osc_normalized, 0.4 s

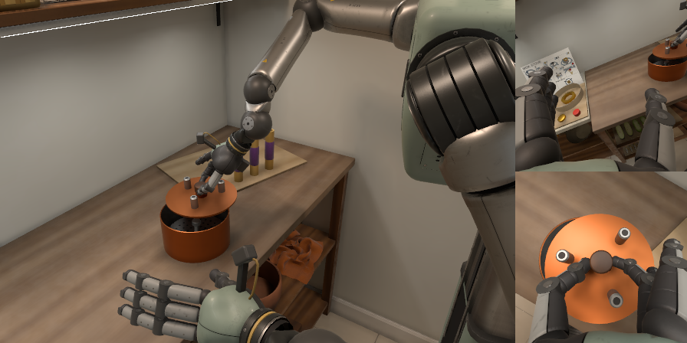R 594 -93 165, 60 13 -79, 35 -93 12, 26, tips 0 -22 144, 23 89 140, 0 21 146, -23 77 145. L 392 378 307, 91 -38 -16, -41 -82 -39, 126, tips 0 76 145, 23 -74 147, 0 -74 147, -23 -74 147. Base. Camera 151 740 722, 29 -83 -48, -94 -33 1

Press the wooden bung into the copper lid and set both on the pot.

[0.024, 0.181, -0.095, -0.051, 0.009, 0.002, 0.83, 0.000, 0.000, 0.000, 0.000, 0.000, 0.000, 0.000, 0.000, 0.000, 0.000, 0.000, 0.000, -0.001, 0.008, -0.002, 0.000, 0.000, 0.000, -1.00, 0.000, 0.000, 0.000, 0.000, 0.000, 0.000, 0.000, 0.000, 0.000, 0.000, 0.000, 0.000, 0.000, 0.000, 0.000]
